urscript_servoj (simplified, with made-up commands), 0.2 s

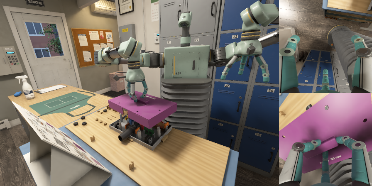R joints 102 53 -87 117 -119 121 27, 424 -252 202, 0 0 -100, -100 4 0, 39, tips 0 -22 146, 34 20 146, -19 11 146. L joints 127 52 -97 127 -97 116 -41, 343 224 288, 0 0 -100, 21 -98 0, 142, tips 0 82 147, 71 -41 147, -71 -41 147. Torso joints 367. Base. Camera 1006 -72 445, -91 -25 -34, -24 97 -7
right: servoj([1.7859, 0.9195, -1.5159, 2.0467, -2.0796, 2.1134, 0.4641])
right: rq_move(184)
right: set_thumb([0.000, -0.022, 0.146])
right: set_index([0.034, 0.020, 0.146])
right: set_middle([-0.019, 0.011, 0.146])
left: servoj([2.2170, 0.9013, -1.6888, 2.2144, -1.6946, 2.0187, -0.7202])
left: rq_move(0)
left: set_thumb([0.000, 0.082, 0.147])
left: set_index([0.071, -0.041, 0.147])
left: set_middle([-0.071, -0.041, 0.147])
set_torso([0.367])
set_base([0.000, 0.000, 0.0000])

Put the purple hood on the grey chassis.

right: servoj([1.6953, 1.0028, -1.5537, 2.1179, -2.1152, 2.0110, 0.3661])
right: rq_move(211)
right: set_thumb([0.000, -0.004, 0.137])
right: set_index([0.013, 0.006, 0.138])
right: set_middle([0.002, -0.005, 0.133])
left: servoj([2.2160, 0.9011, -1.6909, 2.2126, -1.6966, 2.0185, -0.7224])
set_base([0.000, 0.000, 0.0004])
